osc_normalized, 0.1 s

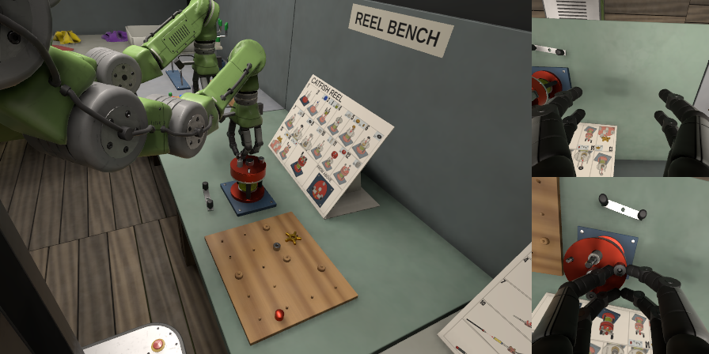R 487 187 132, -1 0 -100, -20 98 0, 15, tips 18 -16 147, 18 15 146, -18 7 144, -18 -7 143. L 446 401 203, 0 0 -100, -1 100 0, 108, tips 18 62 147, 18 -62 146, -18 -62 147, -18 62 147. Base. Camera 191 -527 588, 38 73 -57, 90 -42 6

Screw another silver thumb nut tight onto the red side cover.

[-0.014, 0.018, 0.000, -0.002, 0.000, 0.327, 0.73, 0.000, -0.013, 0.002, 0.000, 0.012, 0.002, 0.000, 0.011, 0.000, 0.000, -0.011, 0.000, 0.000, 0.000, 0.000, 0.000, 0.000, 0.000, -0.72, 0.000, 0.000, 0.000, 0.000, 0.000, 0.000, 0.000, 0.000, 0.000, 0.000, 0.000, 0.000, 0.000, 0.000, 0.000]
